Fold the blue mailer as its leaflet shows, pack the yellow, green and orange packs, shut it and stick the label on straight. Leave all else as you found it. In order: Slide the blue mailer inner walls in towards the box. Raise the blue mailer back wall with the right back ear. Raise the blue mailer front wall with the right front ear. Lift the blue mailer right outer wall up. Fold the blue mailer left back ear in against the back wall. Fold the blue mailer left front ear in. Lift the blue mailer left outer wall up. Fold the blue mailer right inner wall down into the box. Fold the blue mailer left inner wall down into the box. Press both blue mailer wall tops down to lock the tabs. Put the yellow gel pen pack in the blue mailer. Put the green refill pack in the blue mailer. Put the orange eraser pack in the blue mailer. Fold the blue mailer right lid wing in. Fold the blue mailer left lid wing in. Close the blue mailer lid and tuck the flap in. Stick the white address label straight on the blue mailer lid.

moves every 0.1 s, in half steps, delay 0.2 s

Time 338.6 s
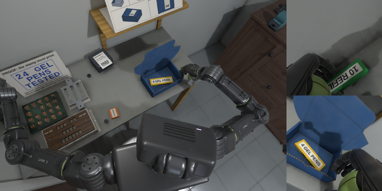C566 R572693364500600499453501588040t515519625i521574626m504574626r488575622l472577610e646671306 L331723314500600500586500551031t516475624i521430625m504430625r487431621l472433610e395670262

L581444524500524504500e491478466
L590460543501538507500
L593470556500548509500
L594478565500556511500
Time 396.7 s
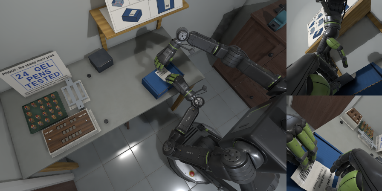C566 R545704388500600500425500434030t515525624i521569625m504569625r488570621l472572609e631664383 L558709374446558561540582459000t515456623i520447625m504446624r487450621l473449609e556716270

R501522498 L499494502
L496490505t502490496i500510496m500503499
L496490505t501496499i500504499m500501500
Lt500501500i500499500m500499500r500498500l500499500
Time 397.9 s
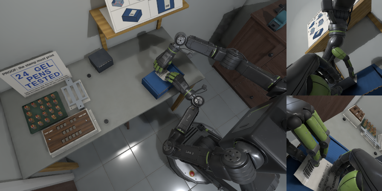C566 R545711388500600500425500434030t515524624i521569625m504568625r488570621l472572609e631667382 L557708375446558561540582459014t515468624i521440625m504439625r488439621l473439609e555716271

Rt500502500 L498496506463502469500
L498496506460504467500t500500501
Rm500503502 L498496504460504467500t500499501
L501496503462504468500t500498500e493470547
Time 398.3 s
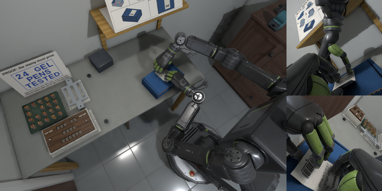C566 R545711388500600500425500434030t515524624i521569625m504569625r488570621l472572609e631667382 L556708376454572552549570448018t515472624i521439625m504439625r488438621l472436609e554713275

L505498498476502479500t500497500
Rt499502501 L508496492t501498500
Rm499504502 L509496489498500499500
L506498492t500499500
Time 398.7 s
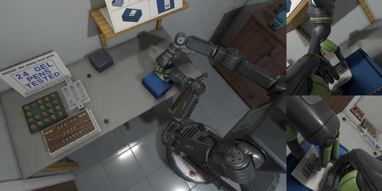C566 R545711388500600500425500434030t516524624i521569625m505568625r488570621l472572609e631667382 L556709376474592530561540431016t515469625i521439625m504439625r488438621l472436609e553708284

Rt499501500 L508502492
L508500491
Rt499501499m500504501 L512496488
L515492480
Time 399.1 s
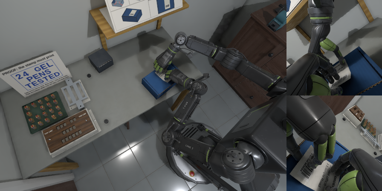C566 R545711388500600500425500434029t515525625i521569625m504569626r488570621l472572609e631667382 L559709374475593528561538430014t515468625i521439625m504439625r488438621l472436609e554709283

Rt499501499 L524484471
L530474467
L521478476
hold
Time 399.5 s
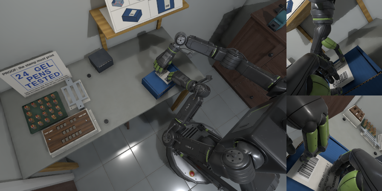C566 R545711388500600500425500434030t515524624i521569625m504569625r488570621l472572609e631667382 L562707370475593528561538430014t515468625i521439625m504439625r488438621l472436609e554710283

L501498498
hold
Rm500505502
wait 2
L500500500
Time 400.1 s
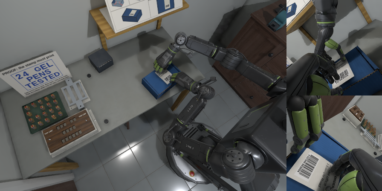C566 R545711388499600500425500434030t515524624i521569625m504569625r488570621l472572609e631667382 L565704367475593528561538430014t515468625i521439625m504439625r488438621l472436609e555710283

Rt498501500
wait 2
R503492499 L481492488499500497500t500511500i500489500m500489500r500490500l500490500
R506472496 L458486475495502496500t500523500i500480501m500479501r500480501l499480500
R519464471t500500501e534498528 L433480458492502494500t500526500i500476501m500475501r500475500l499478500e457482459
R534474447t501499500m500497499 L418476447491502492500i500482500l501485499e446476448
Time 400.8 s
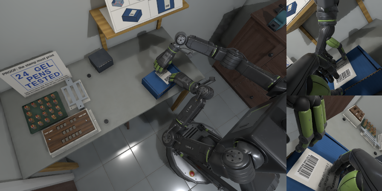C566 R545710388500600500425500434031t514525624i521569625m504573626r488570621l472572609e631667382 L562704365476593527562536430026t515474625i521433625m504433625r488432621l472430610e554710282

R530498456 L410472441491502492500i500491499m500491499
R514518482500500500500m500496499 L409472443491502492500r500497500
R503530499t501500500 L407474444489500491500l500499500
R500534500 L410476446489500491500
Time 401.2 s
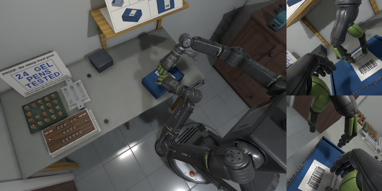C566 R550707381500600500425500434031t514524624i521569625m504571626r488570621l472572609e639669387 L544699354482596521562528427069t515496625i521411626m504411625r488411621l473411609e544706272

R500522500 L429478454492502492500l500498500
R504506500 L449484467495502496500
R504490502m500502500 L474492484496500498500
R508470497
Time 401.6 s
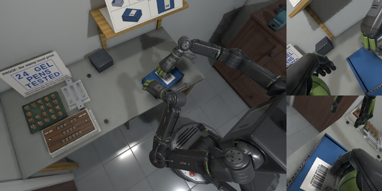C566 R550711381499600500425500434030t515524624i521569625m504568625r488570621l472572609e640672387 L528695344488598515563519425071t515496625i521411625m504410625r487410622l473410609e536700261

R525462474m500501500
R543474451
R536498463
R515518487e513506506 L503498499
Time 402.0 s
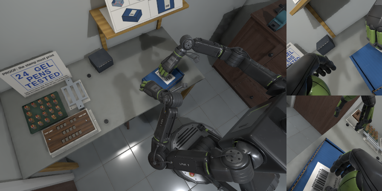C566 R553707377500600500425500434030t515524624i521569625m504570625r488570621l472572609e642671389 L524695342489599513563517424071t515496625i521411625m504410625r487410622l473410609e535699259

R503532499e503510499
R500532500
R503520499
R503508499
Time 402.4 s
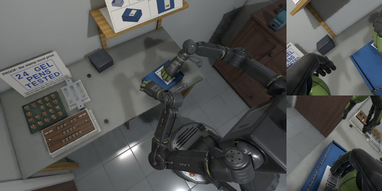C566 R556711374500600500425500434030t515524624i521569625m504570625r488570621l472572609e647673390 L525695342489599513563517424071t515496625i521411625m504410625r487410622l473410609e535699259

hold
R502508501
Rt500503499
Rt500507499i500498500m500499500
R504504502500502500500t500508499
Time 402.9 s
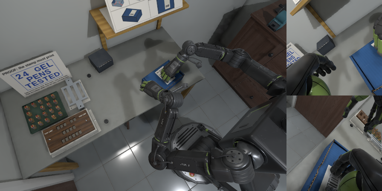C566 R556712374500600500425500434030t515524624i521569625m504569625r488570621l472572609e646674390 L525695342489598513563517424071t515496625i521411625m504410625r487410622l473410609e535699259

R504486502500512500500t500501500i500503500m500504501r500505501l500505501
R507462503499522502500t500485501i500513501m500511501r500513501l500513501
R521440511500536504500t500476501i500520501m500517501r500513501l500517499
R541436526500548504500t500479500i500516500m500516500r500513499
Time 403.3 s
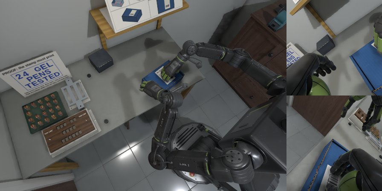C566 R556711374500600500422500437024t515530623i521569625m504569625r488571622l472573609e647674391 L524695342489599513563517424071t515496625i521411625m504410625r487410622l473410609e535699259

R563448545499552506500r500509499
R578466556498552506500l500502499
R585476561498552506500e601488524
R585474561498552506500l500501500
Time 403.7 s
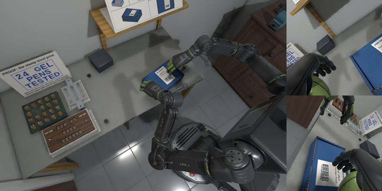C566 R566699381496600501405496469069t515505624i521589625m504589625r488588622l472590609e660671397 L525694342489598513563517424071t515496625i521411625m504410625r487410622l473410609e535699259

R585474561498552504500
R582476557498550504500
R567480547499542502500
R548484534499530502500
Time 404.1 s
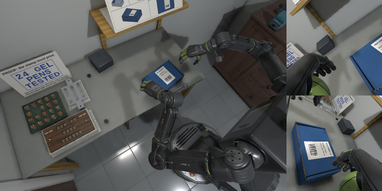C566 R584694395492600501401492508070t515504624i521589625m504589625r488590622l472592608e682668401 L525694342489598513563517424071t515496625i521411625m504410625r487410622l473410609e535699259

R525490517500516500500
hold
hold
hold
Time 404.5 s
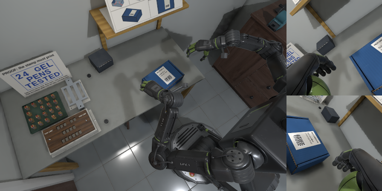C566 R592691401491600502404491526070t515504624i521589625m504589625r488590622l472591608e693667400 L525694342489598513563517424071t515496625i521411625m504410625r487410622l473410609e535699259

hold
hold
hold
hold
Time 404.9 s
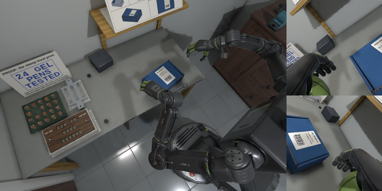C566 R592691401492600502404491526070t515504624i521589625m504589625r488590622l472591608e693667400 L525695342489598513563517424071t515496625i521411625m504410625r487410622l473410609e535699259

hold
hold
hold
hold
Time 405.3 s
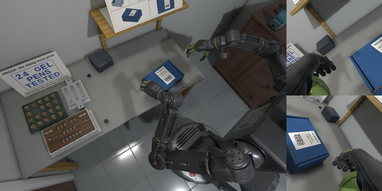C566 R592691401492600502404492526070t515504624i521589625m504589625r488590622l472591608e693667400 L525695342489598513563517424071t515496625i521411625m504410625r487410622l473410609e535699259

done
